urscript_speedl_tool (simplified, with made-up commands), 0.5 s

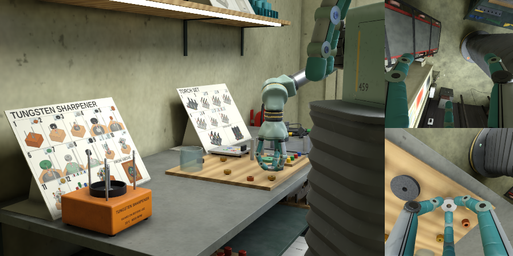R 257 351 1401, 0 100 0, -49 0 -87, 25, tips 0 -21 146, 18 10 146, -18 10 146. L 180 10 477, 0 100 0, -17 0 99, 142, tips 0 82 147, 71 -41 147, -71 -41 147. Base. Camera 397, 0 16 99, 100 0 0

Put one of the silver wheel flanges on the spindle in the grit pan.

right: speedl(in_tool([-0.034, 0.085, -0.045, 0.00, 0.00, 0.00]), a=5)
right: rq_move(236)
right: set_thumb([0.000, 0.000, 0.000])
right: set_index([0.000, 0.000, 0.000])
right: set_middle([0.000, 0.000, 0.000])
left: speedl(in_tool([0.000, 0.000, 0.000, 0.00, 0.00, 0.00]), a=5)
left: rq_move(0)
left: set_thumb([0.000, 0.000, 0.000])
left: set_index([0.000, 0.000, 0.000])
left: set_middle([0.000, 0.000, 0.000])
set_base([0.000, 0.000, 0.000])
